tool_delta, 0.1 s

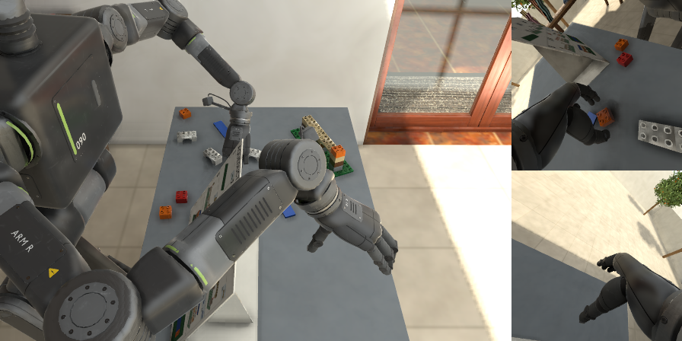R 156 593 435, 0 100 0, 99 0 -15, 96, tips 15 -12 123, 21 106 124, 4 106 125, -13 107 122, -28 104 102. L -68 885 955, 0 100 1, 18 -1 98, 62, tips 15 -8 124, 24 -85 126, 6 -85 125, -10 -40 66, -22 -39 59. Base. Camera 1688, 0 69 73, 100 0 0

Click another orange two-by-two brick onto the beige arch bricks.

R500500500500500500500t500500500 L500500512500500500486t500493500i500509500m500509500r500500500l500500500 B500500500
